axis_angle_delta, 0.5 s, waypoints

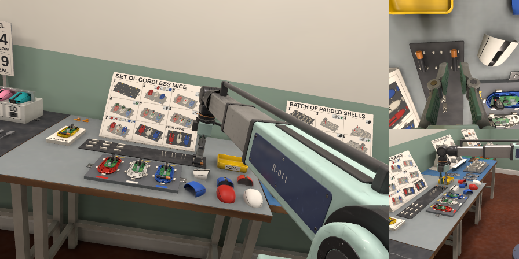R 230 -743 855, 0 0 -100, 0 100 0, 18. Camera 290 207 1275, -2 -94 -33, -99 -3 16

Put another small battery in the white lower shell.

position: 0.0 0.1 -3.2; rotation: -0.65 -0.28 -0.71 0.7
